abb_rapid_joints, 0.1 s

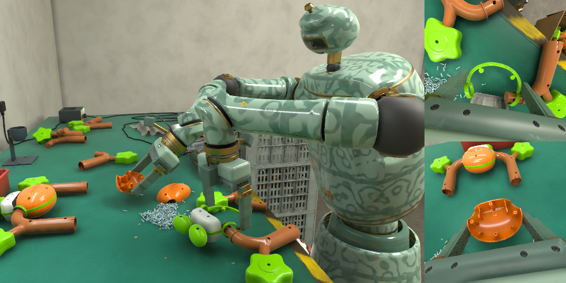R joints 120 -6 -109 63 -144 73 59, 761 66 49, 74 1 -67, 7 -100 6, 99. L joints 124 51 -100 96 138 -110 103, 581 278 48, -10 -4 -99, -40 92 0, 103. Torso joints 99. Camera 749 873 363, -22 -94 -26, -97 22 0
T_ROB_R: MoveAbsJ [119.7,-6.1,-108.9,62.5,-144.0,73.0,58.8], vmax, fine, tool0;
T_ROB_R: g_MoveTo 98.5;
T_ROB_L: MoveAbsJ [123.9,51.1,-99.6,95.8,138.2,-110.4,103.3], vmax, fine, tool0;
T_ROB_L: g_MoveTo 103.2;
Set_torso [98.8];

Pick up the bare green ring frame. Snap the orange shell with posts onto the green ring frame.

T_ROB_R: MoveAbsJ [120.9,-1.6,-106.1,68.8,-143.7,67.9,57.0], vmax, fine, tool0;
T_ROB_R: g_MoveTo 97.0;
T_ROB_L: MoveAbsJ [124.9,49.1,-99.7,94.8,139.5,-111.0,104.5], vmax, fine, tool0;
T_ROB_L: g_MoveTo 93.3;
